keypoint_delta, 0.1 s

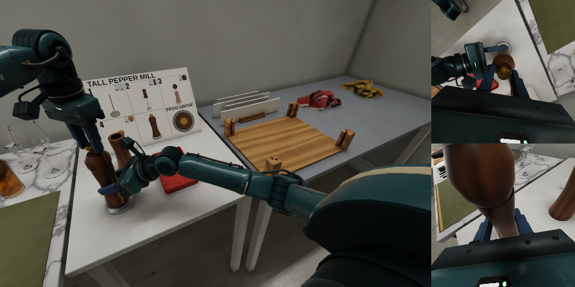R -304 416 363, -90 44 3, 4 0 100, 45. L -300 277 361, -1 100 -1, -94 0 34, 34. Base. Camera 510, 0 60 80, 100 0 0

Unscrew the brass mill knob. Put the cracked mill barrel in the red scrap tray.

R500500500500500510500500491 L500500500516500522485500478 B500500500
